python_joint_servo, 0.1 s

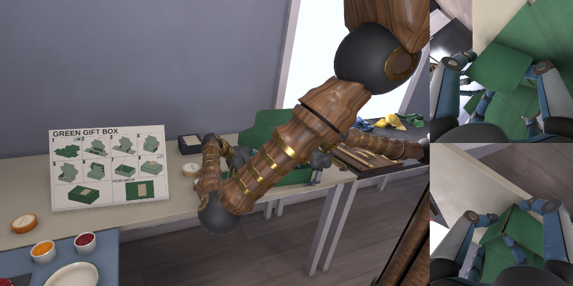R joints 58 37 -119 128 2 -105 -5, 498 -87 55, 47 -14 -87, 29 96 0, 37, tips 0 -23 179, 65 0 179, -15 34 174, -107 23 179. L joints 77 35 -94 97 88 -79 -78, 562 132 49, -5 -81 -58, 4 58 -81, 52, tips 0 41 178, 82 -1 184, 0 -30 179, -100 -2 181. Torso joints 396. Base. Camera -239 662 632, 84 -32 -44, -34 -94 4
right.servo_j([1.018, 0.649, -2.078, 2.241, 0.043, -1.828, -0.084])
right.gripper.move(0.037)
right.move_thumb(0.000, -0.023, 0.179)
right.move_index(0.065, 0.000, 0.179)
right.move_middle(-0.015, 0.034, 0.174)
right.move_ring(-0.107, 0.023, 0.179)
left.servo_j([1.345, 0.610, -1.639, 1.687, 1.531, -1.374, -1.361])
left.gripper.move(0.052)
left.move_thumb(0.000, 0.041, 0.178)
left.move_index(0.082, -0.001, 0.184)
left.move_middle(0.000, -0.030, 0.179)
left.move_ring(-0.100, -0.002, 0.181)
torso.move(0.396)
base.move(0.000, 0.000, 0.000)

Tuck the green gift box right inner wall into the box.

right.servo_j([1.014, 0.649, -2.076, 2.238, 0.043, -1.830, -0.087])
right.gripper.move(0.029)
right.move_middle(-0.005, 0.025, 0.175)
right.move_ring(-0.108, 0.011, 0.181)
left.servo_j([1.344, 0.604, -1.638, 1.675, 1.540, -1.374, -1.375])
left.move_thumb(0.000, 0.042, 0.184)
left.move_index(0.073, 0.000, 0.184)
left.move_ring(-0.097, -0.002, 0.181)
